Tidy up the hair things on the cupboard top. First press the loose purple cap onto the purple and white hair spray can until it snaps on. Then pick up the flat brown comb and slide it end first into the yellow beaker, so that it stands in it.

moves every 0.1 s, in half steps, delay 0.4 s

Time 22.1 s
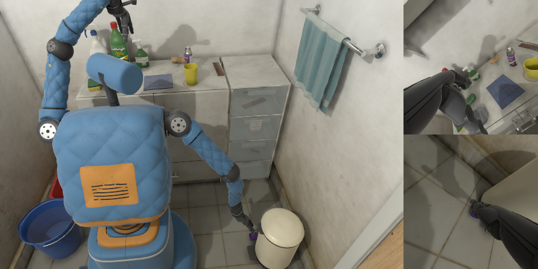C541 R543849441462592494592538493027t558603574i533643597m506650605r478644597e526720433 L414600532500600495508495400096t517513622i529394623m506393625r482393621e357598489

R512518495
R509516497
R507512499
R501510499
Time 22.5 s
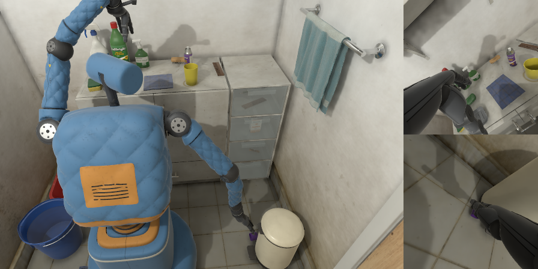C541 R544850441462592494592538493027t558603574i533643597m506650605r478644597e525721434 L414600532500600495508495400096t517513622i529394623m506393625r482393621e357598489

R499508499500502500500
R499506501
R503502503
hold
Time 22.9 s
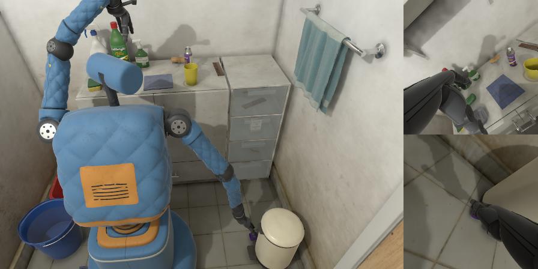C541 R546854440462592494592538493027t558603574i533643597m506650605r478644597e520727440 L414600532500600495508495400096t517513622i529394623m506393625r482393621e357598489

hold
R499496499
hold
hold
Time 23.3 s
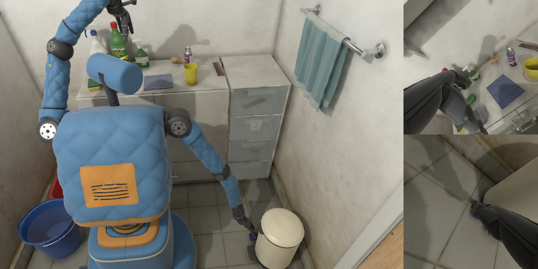C541 R546856441462592494592538492027t558603574i533643597m506650605r478644597e517730444 L414600532500600495508495400096t517513622i529394623m506393625r482393621e357598489

R497498497
R497500497e485510516
R497502497m500502497e481514523
R501500501m500502497e485512519
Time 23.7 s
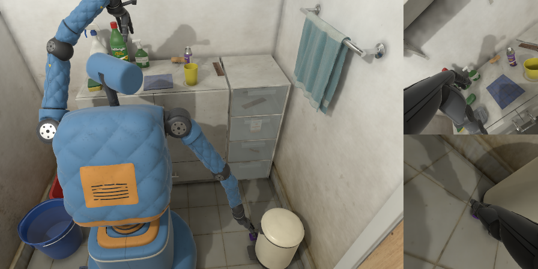C541 R546856441461592494592538492027t558603574i533643597m506650605r478644597e517730445 L414600532500600495508495400096t517513622i529394623m506393625r482393621e357598489

R501498501500498500500m500502497e494504511
Rm500503496e500500506
Rm500503495
Rm500503495
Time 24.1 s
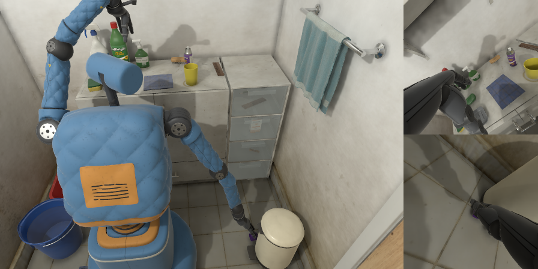C541 R546857440462592494592538492028t558603574i533643597m506651604r478644597e514732447 L414600532500600495508495400096t517513622i529394623m506393625r482393621e357598489

Rm500503494
Rm500503494
Rm500503494
Rm500503494
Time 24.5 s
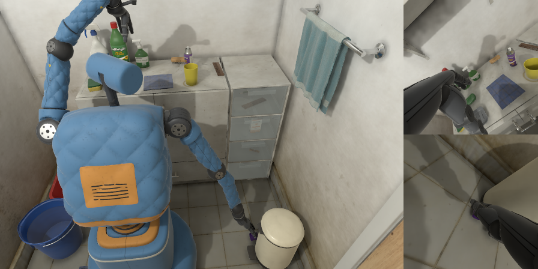C541 R547857440463593494593536493028t558603574i533643597m506651604r478644597e512733448 L414600532500600495508495400096t517513622i529394623m506393625r482393621e357598489

Rm500503493
R496494498m500504493
Rm500504492
Rm500501498
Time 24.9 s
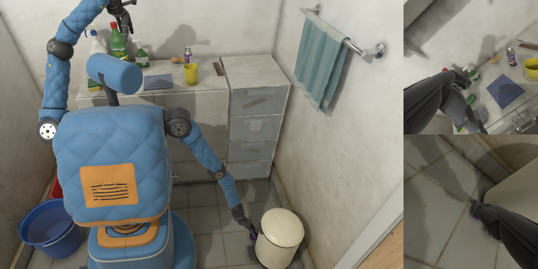C541 R547857440463593494593536493029t558603574i533643597m506653602r478644597e512733448 L414600532500600495508495400096t517513622i529394623m506393625r482393621e357598489

Rm500498503
hold
Rm500498504
R496496498m500497504
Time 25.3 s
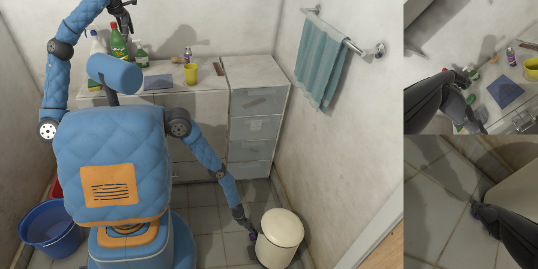C541 R547857440462592494592538493031t558603574i533643597m506657594r478644597e513733448 L414600532500600495508495400096t517513622i529394623m506393625r482393621e357598489

R493498498
R486496467490490501500
R481498482496496501500m500501500
R485498514507508499500
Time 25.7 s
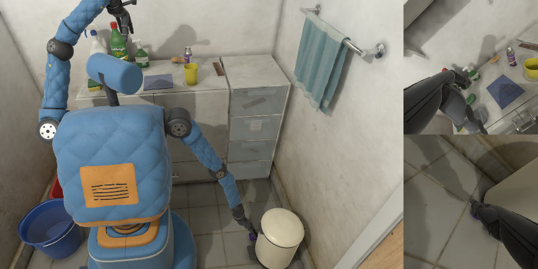C541 R546857440462592494592538493030t558603574i533643597m506655598r478644597e513733448 L414600532500600495508495400096t517513622i529394623m506393625r482393621e357598489

R487496518m500499502
R483496502m500497504e528484466 Le506506503
R483496497e546478452
R490494515m500495506
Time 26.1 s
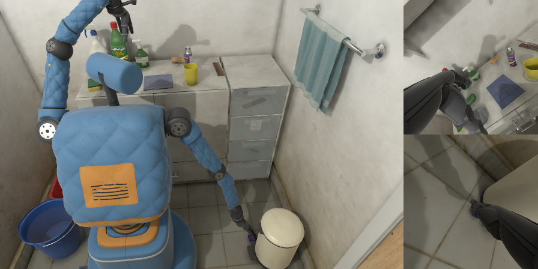C541 R544857438461592492592538494030t558603574i533643597m506655599r478644597e512733447 L414600532500600495508495400096t517513622i529394623m506393625r482393621e357598489

R499488534i500501499
R498492527i500499500m500495506
R493496507m500496504
Rm500497503
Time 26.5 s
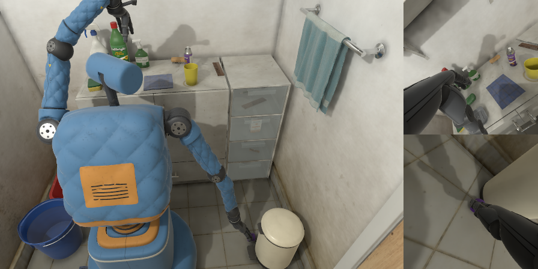C541 R539859435461591491592539490031t558603574i533644596m506656598r478644597e512733444 L414601532500600495508495400096t517513622i529394623m506393625r482393621e357598489

hold
Rm500496504
hold
hold
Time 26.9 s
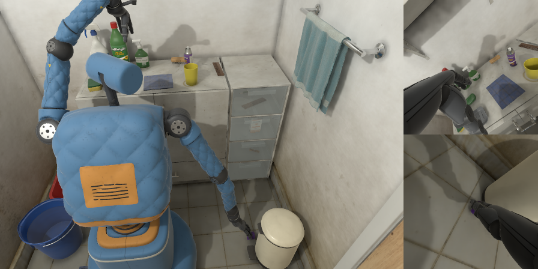C541 R540858438463593493593536492029t558603574i533642596m506654600r478644597e514731440 L414600532500600495508495400096t517513622i529394623m506393625r482393621e357598489

R500492500m500496505
R507484502m500495505
R510484507497500503500m500496505
R508488512494500503500
R508492509496500501500m500503498
R508494500m500503497
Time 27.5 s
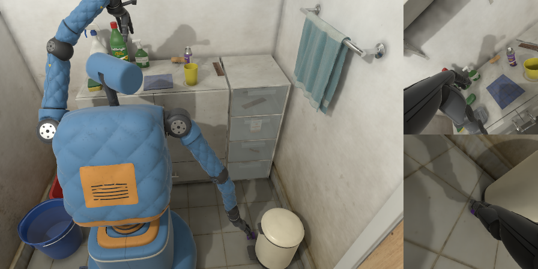C541 R541858439463593494593537492028t558603574i533643596m506652602r478644597e514731440 L414600532500600495508495400096t517513622i529394623m506393625r482393621e357598489

R504500499m500502498
R500504500m500501498
R496506501
R494504503
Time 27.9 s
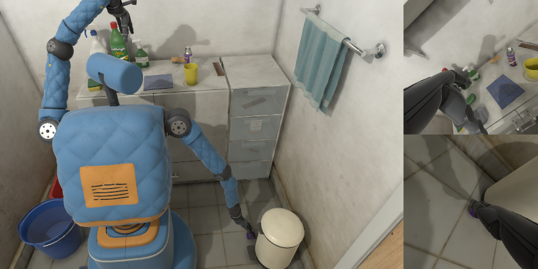C541 R543856440462592491592537491028t558603574i533643596m506651604r478644597e518729443 L414600532500600495508495400096t517513622i529394623m506393625r482393621e357598489

R488502505m500502497
R483500505501496504500m500502497
R479500503497494506500m500500499
R475498499493490507500m500500498
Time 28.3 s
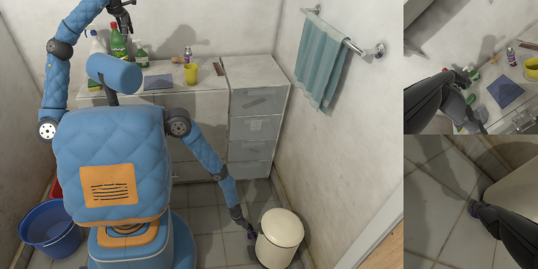C541 R544858439464593490593535490028t558603574i533643596m506653602r478644597e514731445 L414600532500600495508495400096t517513622i529394623m506393625r482393621e357598489

R473498498490486510500m500499499
R475498496488484508500m500499499
R475498496487484507500m500499499
R476498495486484508500m500501496
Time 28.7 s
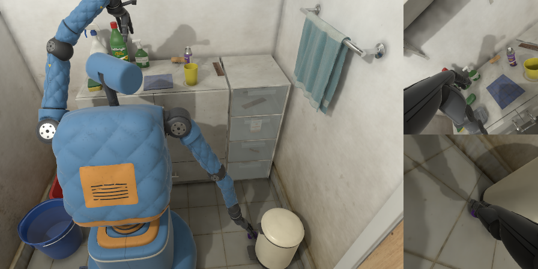C541 R543859439465593487594534491029t558603574i533643596m506655599r478644597e512733446 L414600532500600495508495400096t517513622i529394623m506393625r482393621e357598489

R478496494487486509500
R476496492487486507500m500501496
R476496495491490505500m500497501
R476498498496494504500m500496504
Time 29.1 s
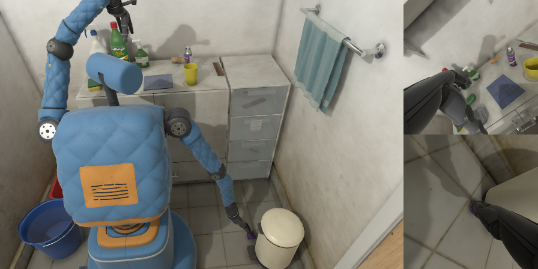C541 R540859438467590473594534497029t558603574i533643596m506654600r478644597e512733448 L414600532500600495508495400096t517513622i529394623m506393625r482393621e357598489

R477496496497496503500m500495506
R477496496m500496506
R480496496m500495508
R480496499m500494509
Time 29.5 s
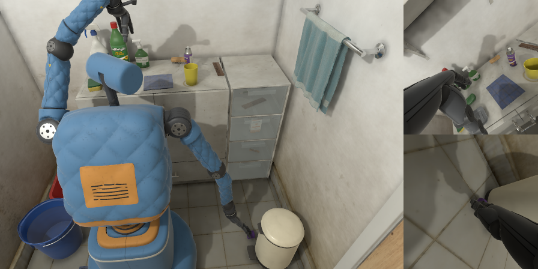C541 R537859436467587463593536502031t558603574i533643596m506658592r478644597e512733450 L414600532500600495508495400096t517513622i529394623m506393625r482393621e357598489

R482496498m500493510
R486498497m500490512
R489498497m500492510
R487498498m500490512
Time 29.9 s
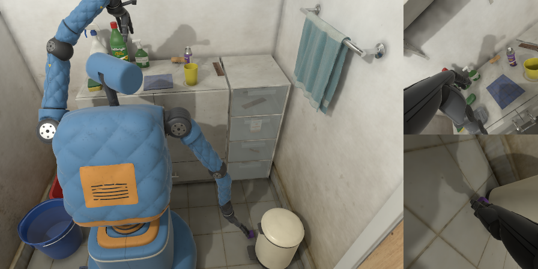C541 R534859436468587462594535503031t558603574i533643596m506658593r478644597e513732450 L414600532500600495508495400096t517513622i529394623m506393625r482393621e357598489

R487498498m500490512
Rm500490512
hold
R485498498
